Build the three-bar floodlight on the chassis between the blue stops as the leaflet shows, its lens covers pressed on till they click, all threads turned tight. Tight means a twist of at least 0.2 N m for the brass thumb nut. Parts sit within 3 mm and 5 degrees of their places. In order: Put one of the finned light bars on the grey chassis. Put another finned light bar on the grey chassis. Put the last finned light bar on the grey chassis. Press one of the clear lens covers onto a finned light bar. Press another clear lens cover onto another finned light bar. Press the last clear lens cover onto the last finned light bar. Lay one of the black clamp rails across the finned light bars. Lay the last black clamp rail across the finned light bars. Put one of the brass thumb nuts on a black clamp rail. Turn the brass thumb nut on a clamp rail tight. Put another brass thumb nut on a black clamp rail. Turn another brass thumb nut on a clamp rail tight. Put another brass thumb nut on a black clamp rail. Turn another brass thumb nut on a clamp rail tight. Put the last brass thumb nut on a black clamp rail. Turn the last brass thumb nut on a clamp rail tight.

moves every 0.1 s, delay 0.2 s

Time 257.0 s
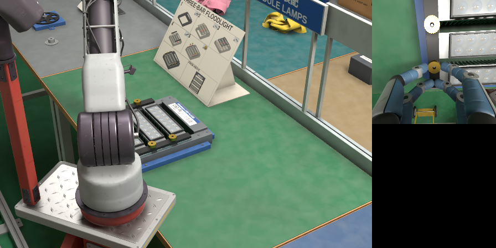C534 R435762665500600500564500424023t518481647i518520647m482507642r482492642e444628604

R510499497500436500500t500496500i500505500m500513503r500488503
R511499499500436500500i500501500m500511503r500490503
R510499502500436500500t501500500r500494502
R509500504500436500500m500504501r500496501
R508500506500436500500i500499500
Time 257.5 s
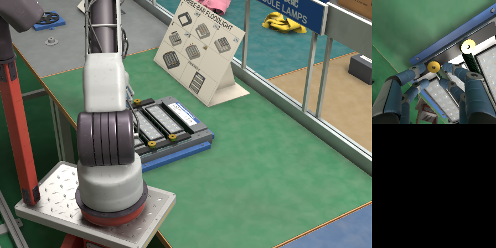C534 R440761663500600500598500522032t518477646i518525647m482521646r482480646e446627603

R507500507500436500500
R505500509500436500500
R502500510500436500500
R500501510500436500500
R498500509500436500500
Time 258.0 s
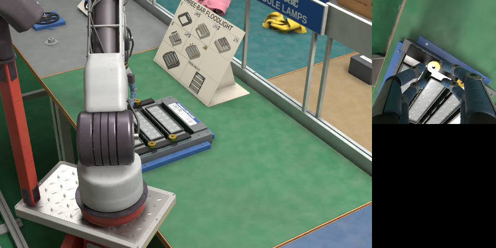C534 R443761667500600501524499597031t519476646i518524647m482523646r482477647e448629605

R497500509500436500500
R494500508500436500500
R493500507500436500500
R491500505500436500500
R491500503500436500500
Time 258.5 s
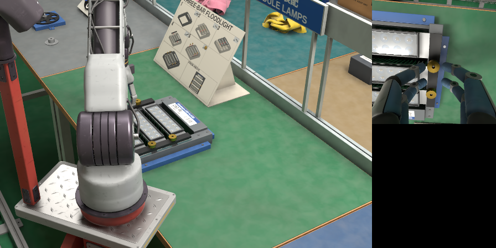C534 R442761671500600501424499565031t519476646i518524647m482523646r482477647e447631606

R490500501500436500500
R490500499500436500500
R490501497500436500500
R492501494500436500500
R494501493500436500500
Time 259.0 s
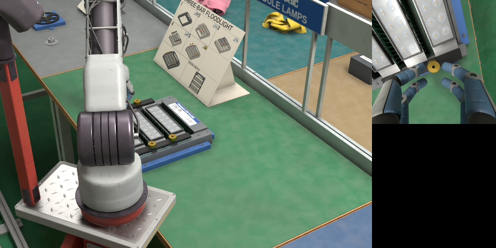C534 R437761672500600500408500461031t519476646i518524647m482523646r482477647e444632606

R495500492500440500500t500503500i500497500m500497500r500504500
R497501493500448500500t500505500i500495500m500495500r500505500
R498501494500464500500r500505500
R500501498500482500500t500505500i500495500m500495500r500505500
Rt499500500i500495500m500495500r500505500
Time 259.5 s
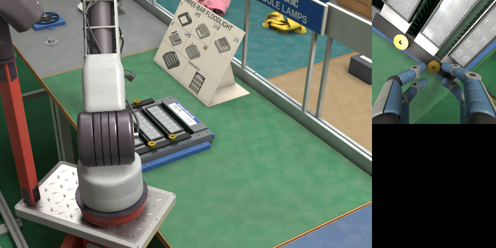C534 R435762669500600500483500402024t519480646i518521647m482520646r482480647e443630605

R500499500t500501500i500499500m500499500r500501500
Rt500507498i500489496m500492497r500509497
R500500501500503500500t500514495i500480492m500484493r500517492
R500500503500516500500t500518492i500475488m500478489r500522489
R501500505500532500500m500485493r500515492
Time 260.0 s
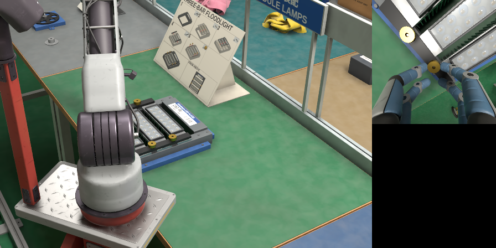C534 R434762668500600500491500400021t519482647i518519647m482513645r482488645e443630605

R503500507500548500500t500518493i500474489m500487494r500513494
R505500508500558500500t500515494i500477491m500490496r500510496
R507500507500563500500t500517493i500475489m500488494r500512494
R508500505500564500500t500518493i500474489m500487494r500513494
R509500503500564500500
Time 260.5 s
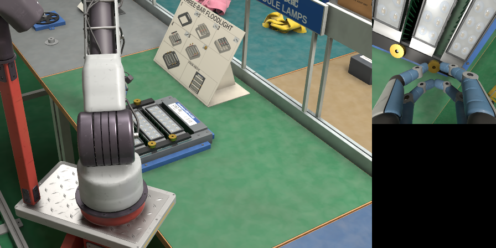C534 R436762671499600500429500430019t518483646i518518646m482506643r482495642e444632606

R510500501500564500500
R510500499500564500500
R509500497500564500500
R508500495500564500500
R507500494499564500500
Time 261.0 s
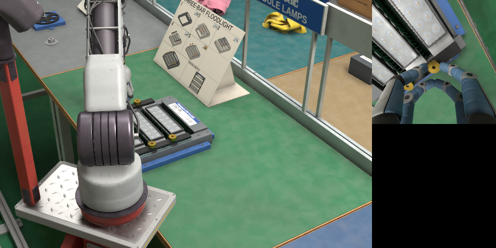C534 R440762672500600501405499532018t518483647i518517646m482506643r482495643e447632606

R506500492500564500500
R504500491500564500500
R501500490500564500500
R499500491500564500500
R497500491500564500500
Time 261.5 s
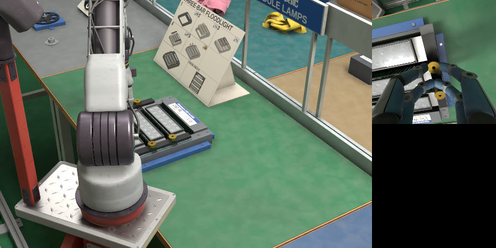C534 R444762669500600500486500599018t518483647i518517647m482506643r482495643e448630605

R495500491500564500500t501518492i499475488
R494500492500564500500i499475488
R492500494500563500500i499475488
R491500496500563500500i498475488
R490500498500564500500i498475488r500513493
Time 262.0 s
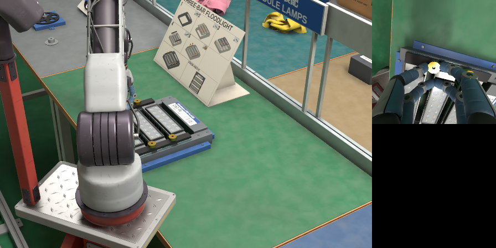C534 R442762664500600500582500557018t518483647i518517647m482506643r482495643e447627604

R490500500500564500500i498474488
R490500503500564500500i498474488
R491500505500564500500i498474488
R492500506500563500500i498474488
R494500507500555500500i498474488
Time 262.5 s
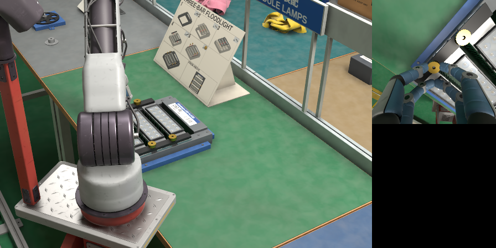C534 R437762664500600500588500453018t518483646i518517647m482506643r482495643e444628604

R496500506500545500500t500513495i499480492m500490495r500510495
R498500504500528500500t500505499i499493498m500496499r500503499
R499500502500510500500t500499500i500500501m500501500r500499500
R501499498500487500500i500501500
R502499495500468500500t500499499
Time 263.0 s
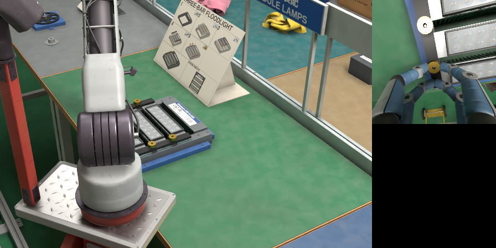C534 R435762666500600500532500405020t518482647i518518647m482507643r482494643e443629604

R504499494500452500500i500500499m500501500r500499500
R506499494500442500500t500498500i500502499m500503500r500497500
R509499495500437500500t500494500i500505499m500510501r500490501
R510499496500436500500t500495500m500512502r500487502
R510499498500436500500t500498500i500503500m500511503r500488503
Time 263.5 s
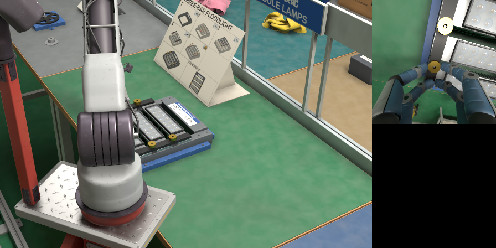C534 R436761664500600500586500448025t518480646i518521647m482509643r482492643e444627603

R510499500500436501500i500500501m500507502r500492502
R509500503500436501500i500499500
R508500505500436500500i500499500m500502501r500497501
R507500507500436500500
R506500508500436500500
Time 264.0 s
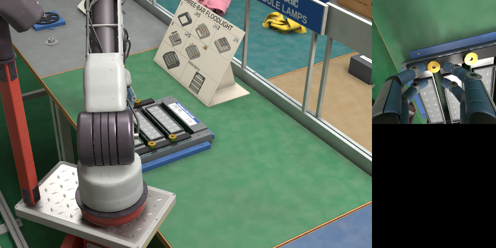C534 R441761664499600500585501553031t518477646i518524647m482522646r482478646e447627603

R504500509500436500500
R502500509500436500500
R500501510500436500500
R497500510500436500500
R495500509500436500500
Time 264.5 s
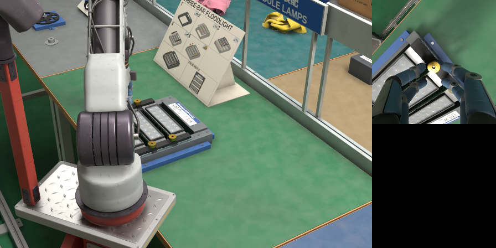C534 R443761668500600500491500600031t518477646i518524647m482523647r482477647e448630605

R493500508500436500500
R492501505500436500500
R491500504500436500500
R491500502500436501500
R490500500500436501500
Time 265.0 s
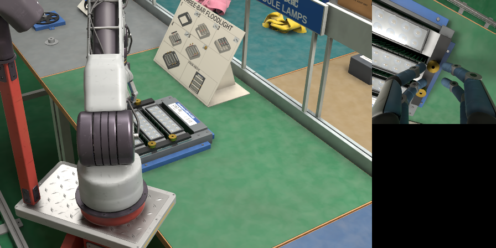C534 R440761672500600500407500536031t518477646i518524647m482523647r482477647e446632606

R490500497500436500500
R491500496501436500500
R493501494500436500500
R495501492500437500500t500501500i500498500m500498500r500502500
R496501492500444500500t500505500i500495500m500494500r500505500
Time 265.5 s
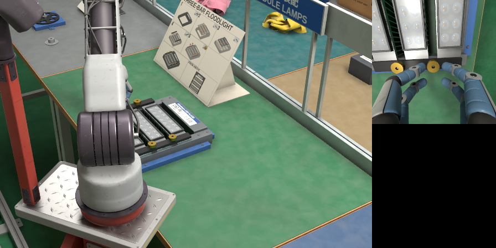C534 R436761671499600501426500433031t518477646i518524647m482523647r482477647e444631606

R497500493500455500500r500505500
R499500496500473500500t500505500i500495500m500494500r500505500
Rt500499500i500495500m500495500r500505500
R500500500t500499500i500495500r500505500
Rt500507498i500491497m500492497r500508497
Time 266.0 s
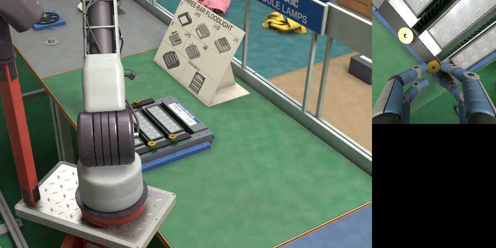C534 R434762668500600500492500400022t518481647i518519647m482517647r482482647e443630605

Rt500514495i500483492m500484492r500515493
R500500502500509500500i500483492m500485493r500514493
R501500504500524500500t500513495i500482492m500489495
R502500507500541500500t500508498i500488496m500498500r500501500
R504500508500553500500m500499500
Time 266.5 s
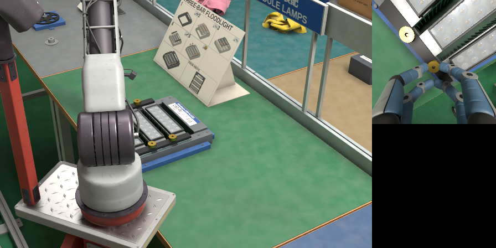C534 R434762669500600500484500401018t518483646i518517646m482505642r482493643e443630605

R506500508500560500500t500509497i500487495m500497499r500503499
R507500506500563500500t500511496i500484494m500494498r500506498
R509500505500564500500t500513495i500481492m500492496r500508496
R510500502500564500500t500514494i500479491m500490495r500510495
R510500500500564500500t500513495i500482493m500493497r500508497
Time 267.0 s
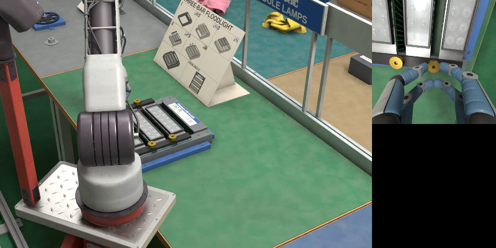C534 R437762672500600500410500456018t518483647i518517646m482505643r482493643e445632607

R509500498500564500500t500514494i500479491m500491495r500510495
R509500496500564500500t500516493i500477490m500488494r500512494
R508500494500564500500t500518493i500475489m500486493r500514493
R506500493500564500500
R504500491500564500500
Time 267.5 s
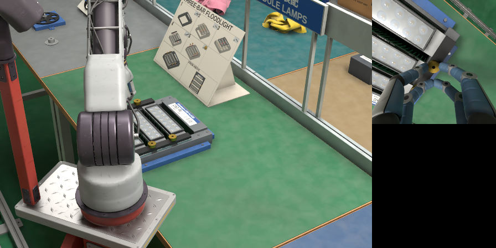C534 R442762672500600501420499561018t518483646i518517646m482505643r482494643e447631606

R502500491500564500500t501517492
R500500490500564500500i500477490m500487494r500513494
R498500490500564500500
R496500491500564500500
R494500492500564500500i500475489m500487493
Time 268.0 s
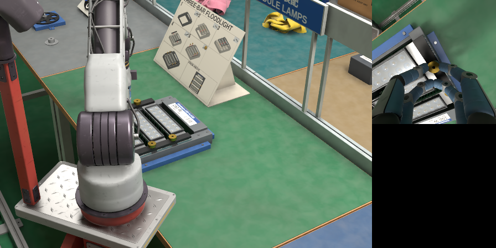C534 R444762667500600500518500598017t518484646i518517646m482505643r482494643e448629604

R492500494500564500500
R491500495500564500500
R490500497500564500500
R489500500500564500500
R489500502500564500500
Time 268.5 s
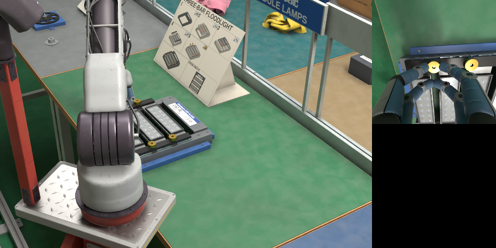C534 R440762663500600500596500528017t519484646i518517646m482504643r482493643e446627603

R490500504500564500500
R492500506500563500500
R493500507500559500500
R495500507500551500500
R497500505500537500500t500508497i500487496m500493497r500507497
